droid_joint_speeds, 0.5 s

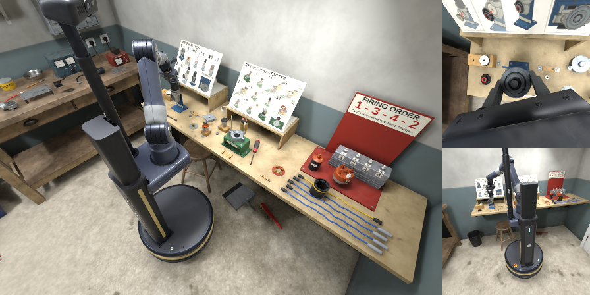R joints -45 31 82 -14 46 33, 473 358 1061, 39 15 -91, 33 -94 -1, 56. Torso joints 536. Base. Camera -321 -719 1771, 53 44 -73, 63 -77 0

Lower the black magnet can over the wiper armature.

[-0.01, 0.04, 0.02, -0.05, -0.04, 0.05, 0.58, 0.000, 0.000, 0.000, 0.000]
